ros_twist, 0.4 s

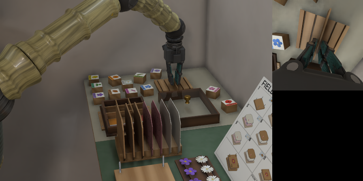R 960 -144 47, -1 0 -100, 80 -60 -1, 16. Base. Camera -394 -1237 832, 64 63 -43, 69 -73 -4

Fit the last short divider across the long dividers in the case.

twist: {linear: {x: 0.001, y: 0.001, z: -0.019}, angular: {x: 0.00, y: 0.00, z: -0.02}}
gripper: {position: 0.000}
cmd_vel: {linear: {x: 0.000, y: 0.000}, angular: {z: 0.000}}
